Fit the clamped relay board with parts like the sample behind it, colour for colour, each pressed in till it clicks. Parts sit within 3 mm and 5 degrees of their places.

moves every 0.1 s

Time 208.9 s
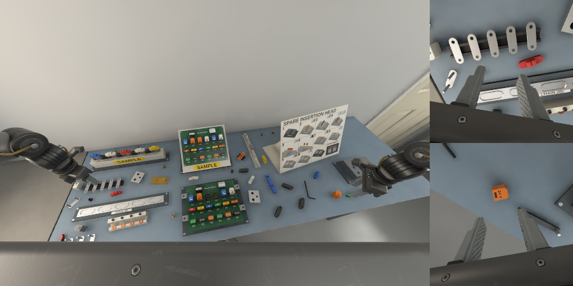C551 R654657311500600500554500584045e657554261 L354657321501600500598499479044e345554271 E500552

L432500500500483501500
L438500500501485501500
L448500499501487501500
L462500499500491501500
L476500499500494501500
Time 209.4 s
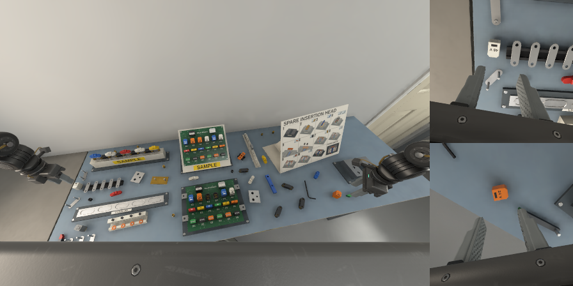C551 R654657311500600500554500584045e657554261 L328657320500600500600500502044e345554271 E500552

L489500499
hold
L500499500500500500500
hold
hold
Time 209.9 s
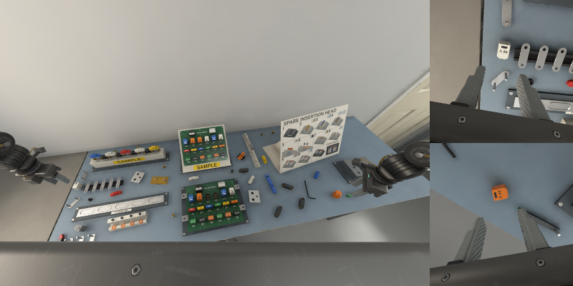C551 R654657311500600500554500584045e657554261 L323657320500600500600500506044e345555272 E500552

R498508502500501500495 L500502501500505500495
R496518503 L500503501500511500500
R494532504500502500500 L500505502500522500500
R493540505500502500500 L501507503500532500500
R495542504500502500500 L500510504500542500500
